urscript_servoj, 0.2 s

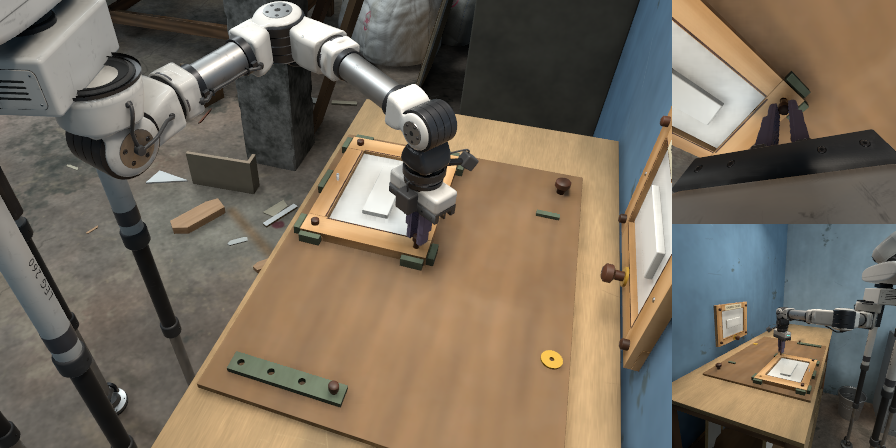R joints -60 97 93 109 85 85 -91, 715 45 904, 0 0 -100, 68 -74 0, 14. Torso joints 635. Base. Camera 652 -685 1594, -8 73 -68, 100 9 -2
servoj([-1.0432, 1.6880, 1.6242, 1.8974, 1.4751, 1.4788, -1.5907])
rq_move(222)
set_torso([0.635])
set_base([0.000, 0.000, 0.0000])

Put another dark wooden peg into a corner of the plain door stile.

servoj([-1.0380, 1.6771, 1.6403, 1.8912, 1.4840, 1.4726, -1.5882])
rq_move(254)
set_base([0.000, 0.000, 0.0001])
